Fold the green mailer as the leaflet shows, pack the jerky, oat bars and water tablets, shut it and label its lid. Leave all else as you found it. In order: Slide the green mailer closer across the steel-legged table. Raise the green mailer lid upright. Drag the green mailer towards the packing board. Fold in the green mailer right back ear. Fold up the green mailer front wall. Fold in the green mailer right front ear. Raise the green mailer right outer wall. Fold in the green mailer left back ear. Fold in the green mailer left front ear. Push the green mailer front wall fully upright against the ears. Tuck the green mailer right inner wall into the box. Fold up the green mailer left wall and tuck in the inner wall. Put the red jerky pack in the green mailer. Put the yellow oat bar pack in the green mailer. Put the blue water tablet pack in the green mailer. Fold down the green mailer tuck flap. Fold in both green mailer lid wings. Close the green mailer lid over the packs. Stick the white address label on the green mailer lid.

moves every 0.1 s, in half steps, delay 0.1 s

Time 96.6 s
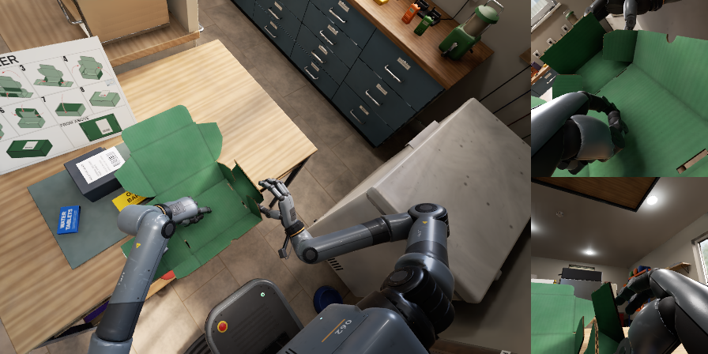C563 R538693319425537554509425565059t517510624i527587625m506584625r484584621e648648291 L480711305505600504420507440000t535423594i530390621m506460564r487462559e451666203

R576462553505464467500t500503500i499490500m500495500r500495500e559332487 L500472497496500505500
R556446557506456460500t500502500i500495500m500497500r500497500e530306497 L489452485500490500500e493492502
R521436540506456460500t500499500i500499500 L473444464504478493500i501496499e480494440
R499438531507460461500t501510499i500495499m500496499 L455454439510462482500i501492497
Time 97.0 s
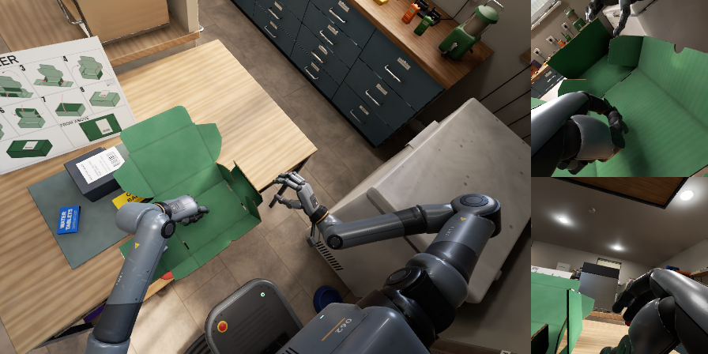C563 R550687327424552538480424562043t517516624i526576625m506576624r485577621e655619290 L479705304505600503422506438000t535423594i529400624m506460564r487462559e449665201

R489448528506462463500t500502500i500499500m500499500 L442466423511450475500i501491497
R485460529505460464500t500507499i500495499m500498499 L438484419510444474500
R484472531506460463500t499497500i500502500m500501500 L437500426507446474500
R479484521505466467500 L443508440503454476500
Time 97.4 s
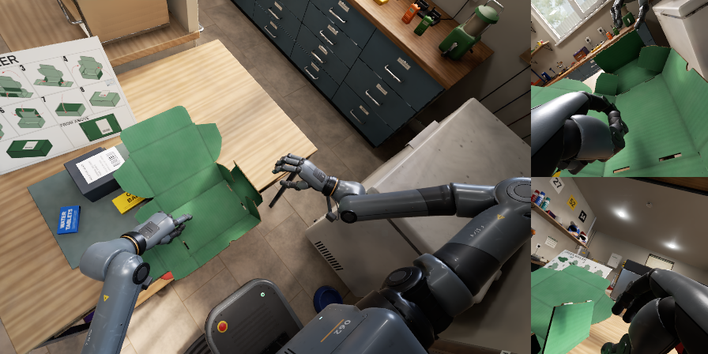C563 R548675334435574516437436544035t517522623i526572624m506574624r485576621e650593287 L466698287519597516455523414000t535423594i529390621m506460564r487462559e450665168

R473492506504474474500 L450508457500464479500
R471496496504476477500m500501501 L455508466499470483500
R473494495503478479500 L461510469498474485500
R474494493502484486500 L470506477499480486500
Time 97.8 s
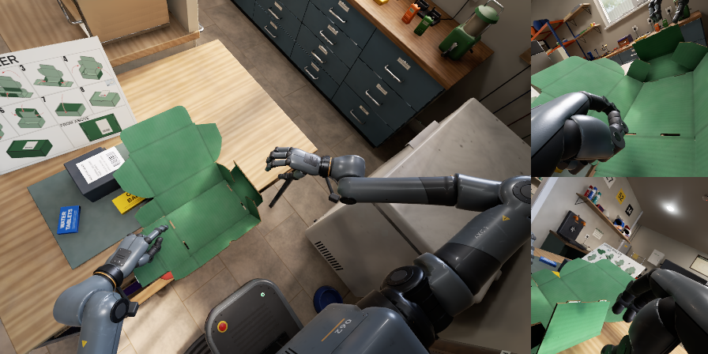C563 R543674335449586506418450527040t516519623i526575624m506575624r485576621e651597289 L456699278528593523484529406000t535423594i530390621m506460564r487462559e454665156

R478496492502488491500 L478504486499486489500
R480494493501490493500 L481504491499488492500
R478496489501490490500 L482504493498488493500
R478500486501488490500 L484504491498488493500
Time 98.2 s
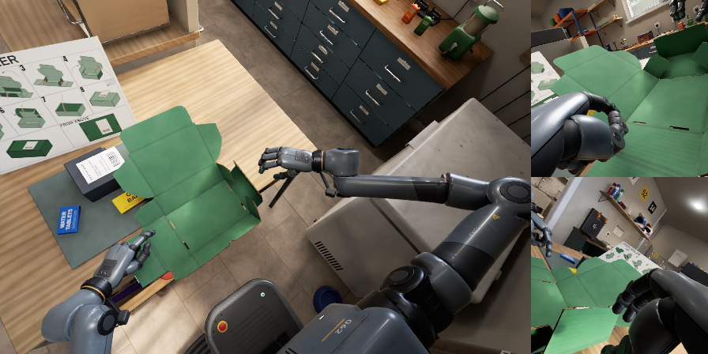C563 R538672333457590503412457519040t516519623i526575624m506575625r485576621e651604292 L451700275533590527497529404000t535423594i530390621m506460564r487462559e456665153

R481500486501488490500 L482504490499490492500
R481500486501488490500 L481502491499490492500
R479498487501488490500 L482502493499488492500
R469496481501484487500 L479506497499484486500
